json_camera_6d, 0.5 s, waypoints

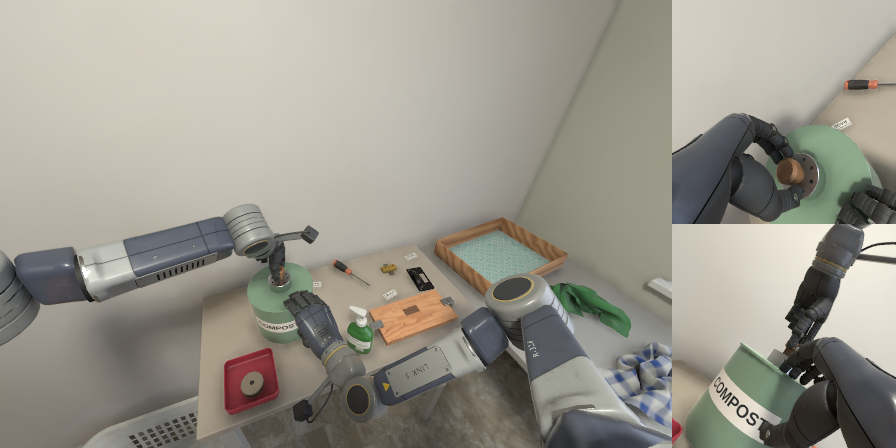R -96 222 628, -47 9 88, -34 -94 -8, 62, tips 15 8 125, 21 86 125, 4 86 125, -12 86 122, -27 88 109. L -143 114 651, 0 82 57, 10 57 -81, 31, tips 15 -24 124, 24 -70 125, 7 -70 125, -10 -42 59, -22 -41 53. Base. Camera 661, 0 -82 -58
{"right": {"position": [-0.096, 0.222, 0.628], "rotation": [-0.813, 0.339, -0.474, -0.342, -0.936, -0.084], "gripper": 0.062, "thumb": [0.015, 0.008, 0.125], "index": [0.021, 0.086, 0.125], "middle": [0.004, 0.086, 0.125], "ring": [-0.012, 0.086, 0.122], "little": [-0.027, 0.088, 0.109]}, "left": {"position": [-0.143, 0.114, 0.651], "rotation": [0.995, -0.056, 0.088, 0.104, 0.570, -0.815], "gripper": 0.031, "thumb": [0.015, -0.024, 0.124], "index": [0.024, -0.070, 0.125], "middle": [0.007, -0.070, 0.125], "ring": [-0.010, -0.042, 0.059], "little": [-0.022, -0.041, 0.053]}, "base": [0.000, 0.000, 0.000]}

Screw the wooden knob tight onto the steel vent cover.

{"right": {"position": [-0.096, 0.230, 0.634], "rotation": [-0.811, 0.338, -0.478, -0.358, -0.932, -0.053], "gripper": 0.047, "thumb": [0.015, 0.008, 0.125], "index": [0.021, 0.078, 0.125], "middle": [0.005, 0.069, 0.123], "ring": [-0.012, 0.086, 0.122], "little": [-0.027, 0.087, 0.109]}, "left": {"position": [-0.142, 0.112, 0.653], "rotation": [0.367, -0.534, 0.762, 0.930, 0.214, -0.298], "gripper": 0.034, "thumb": [0.015, -0.023, 0.125], "index": [0.024, -0.072, 0.125], "middle": [0.007, -0.071, 0.125], "ring": [-0.010, -0.041, 0.065], "little": [-0.022, -0.040, 0.059]}, "base": [0.000, 0.000, 0.000]}
